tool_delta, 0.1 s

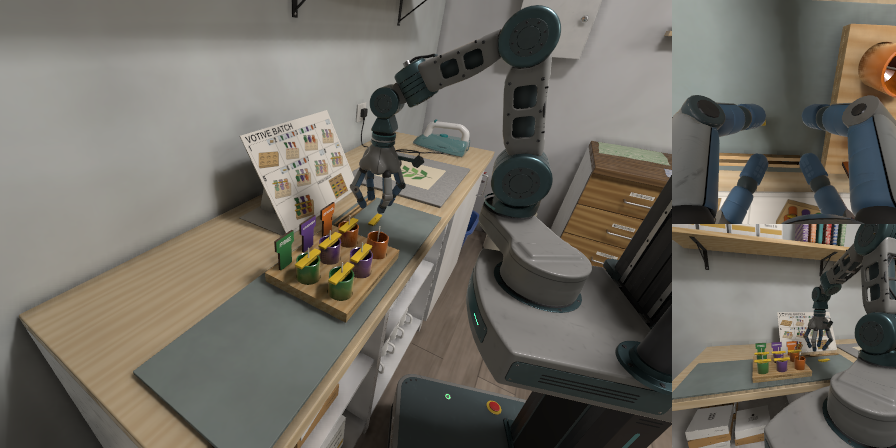R 129 404 797, 0 100 -1, -97 0 -26, 54, tips 0 -37 157, 36 0 158, 0 36 158, -37 0 157. Camera 520, 2 52 86, 100 -5 0

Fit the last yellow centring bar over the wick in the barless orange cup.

R463481530500499499501t500500500i500500500m500500500r500500500
